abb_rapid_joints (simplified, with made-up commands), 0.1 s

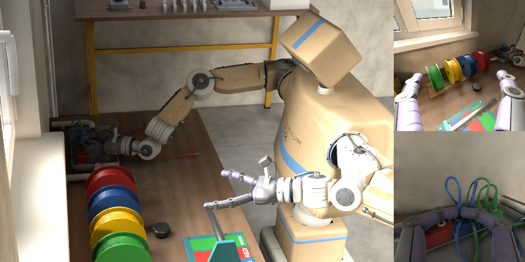R joints 92 8 -138 56 -29 -64 -106, 713 -310 51, 91 -41 -3, -41 -91 -1, 2, tips 0 -10 129, 0 9 130. L joints 81 104 -61 144 -23 -6 -163, 408 310 248, 85 -48 -22, -49 -87 -1, 126, tips 0 75 146, 0 -74 147. Torso joints 399. Base. Camera 743 1488 1090, -20 -85 -49, -98 21 4
T_ROB_R: MoveAbsJ [91.7,8.2,-137.6,56.4,-28.6,-64.1,-105.7], v10, fine, tool0;
T_ROB_R: g_MoveTo 2.1;
T_ROB_R: Set_thumb [0.0,-9.7,129.0];
T_ROB_R: Set_index [0.0,9.0,130.3];
T_ROB_L: MoveAbsJ [81.5,104.0,-61.0,144.2,-23.4,-6.4,-162.9], v10, fine, tool0;
T_ROB_L: g_MoveTo 126.1;
T_ROB_L: Set_thumb [0.0,74.6,146.0];
T_ROB_L: Set_index [0.0,-74.1,146.5];
Set_torso [398.8];
Set_base [0.0,0.0,0.0];

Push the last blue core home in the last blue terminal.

T_ROB_R: MoveAbsJ [90.7,8.0,-138.6,56.0,-27.9,-63.3,-105.8], v150, fine, tool0;
T_ROB_R: g_MoveTo 0.0;
T_ROB_R: Set_thumb [0.0,10.0,114.1];
T_ROB_R: Set_index [0.0,-21.1,104.3];
T_ROB_L: MoveAbsJ [81.5,103.7,-60.6,144.1,-23.9,-6.4,-162.5], v20, fine, tool0;
Set_torso [397.9];
Set_base [0.1,0.1,0.0];
